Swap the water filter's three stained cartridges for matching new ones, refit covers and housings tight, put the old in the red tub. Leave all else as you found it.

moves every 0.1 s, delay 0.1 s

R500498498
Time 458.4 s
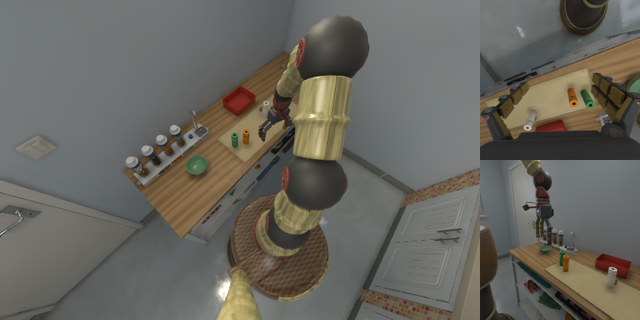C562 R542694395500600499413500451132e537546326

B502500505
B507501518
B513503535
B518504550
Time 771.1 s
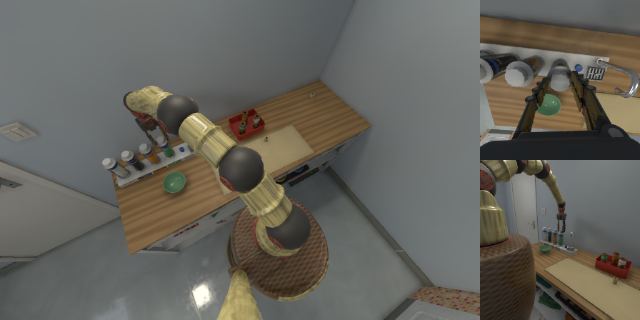C562 R385707394500600500579500561049e458591333

hold
hold
hold
hold
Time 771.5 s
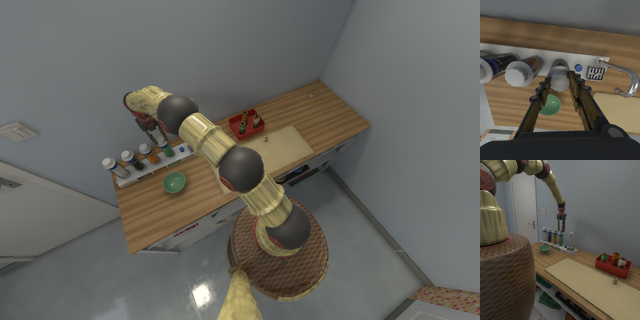C562 R385707394500600500579500561040e458592333

hold
hold
hold
R501498499500523500500
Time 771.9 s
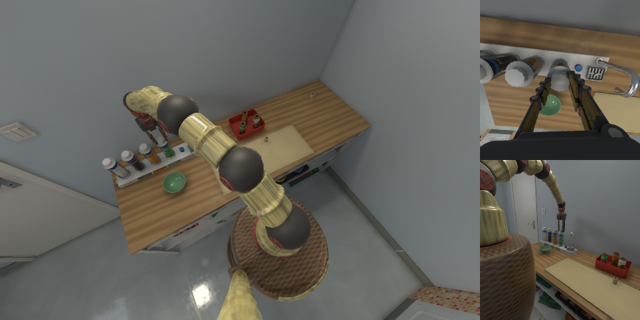C562 R385707394500600500579500561039e458592333

R501498499500547500500
R501498499500555500500
R501498499500555500500
R502498499500555500500
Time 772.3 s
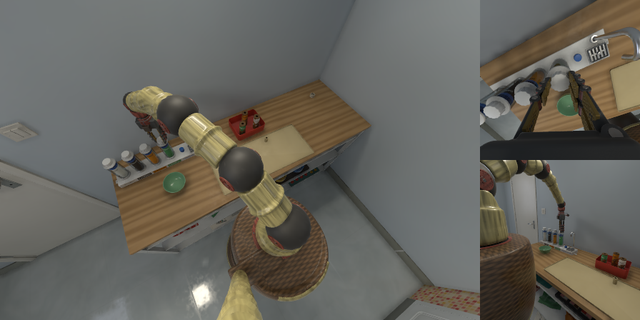C562 R385708394501600500600499490039e458592333

R502498499500555500500
R502498499499555501500
R502498499499556501500
R501498499500556501500
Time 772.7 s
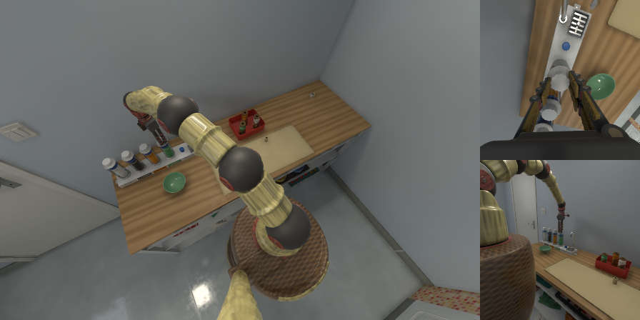C562 R385708394501600500559499419039e458592333

R501498499500555501500
R501498499500555501500
R501498499500555501500
R501498499500555501500
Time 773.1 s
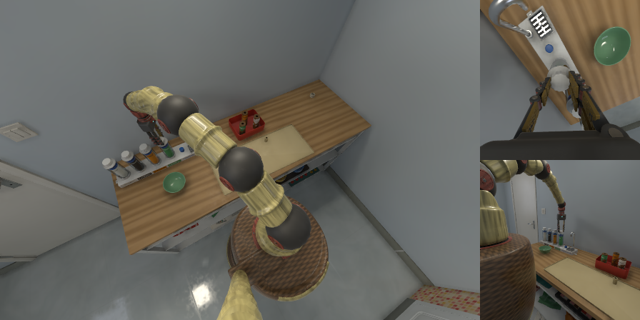C562 R385708394501600500480500402039e458592333

R501498499500555501500
R501498499500556501500
R501498499500556501500
R501498499500555501500
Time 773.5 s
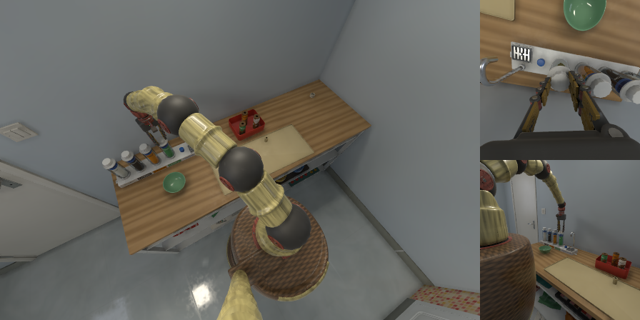C562 R385708394500600500414500449039e458592333

R501498499500555501500
R501498499500555501500
R501498499500555501500
R501498499500555501500
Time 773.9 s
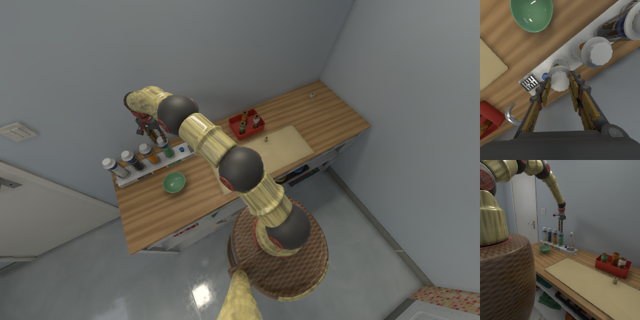C562 R385708394500600500404500529039e458592333

R501498499500556501500
R501498499500556501500
R501498499500555501500
R501498499500555501500
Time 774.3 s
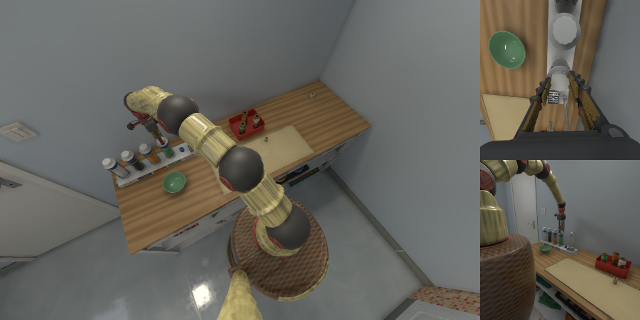C562 R385708394500600500458500591039e458592333

R501498499500555500500
R501498499500555500500
R501498499500552500512
R501498499500532500500
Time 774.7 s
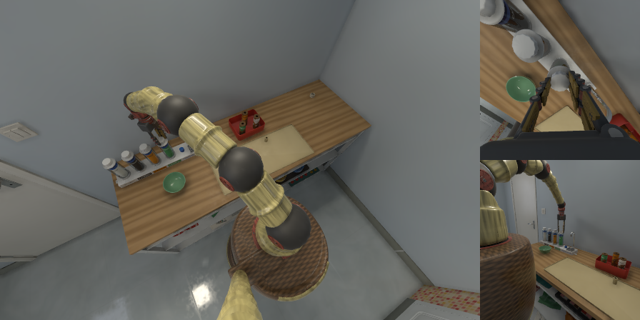C562 R385708394501600500537500593039e458592333

R501498499500511500500
hold
hold
hold
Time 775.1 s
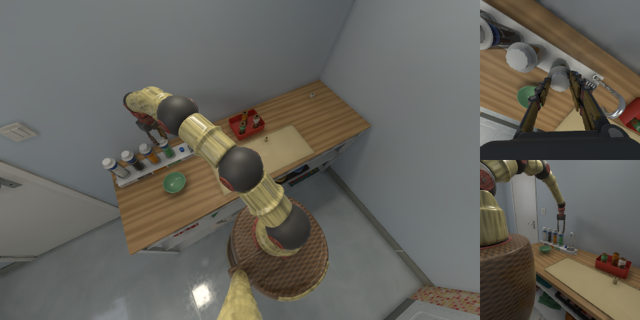C562 R385708394501600500546500589051e458592333

hold
R503498500
R503498500501497500500
R502498499501480500500
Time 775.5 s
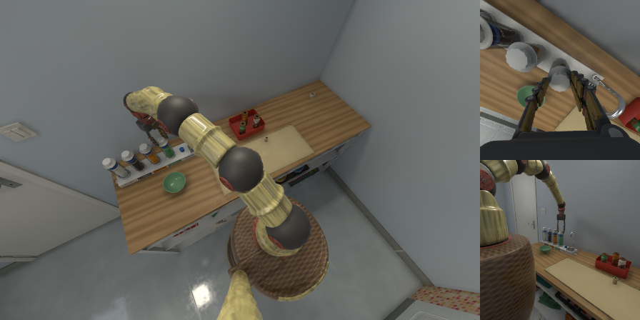C562 R385708394501600500545499589051e458592333

R501498499500462500500
R501497499500454500500
R502498500500453500500
R502498499500453500500
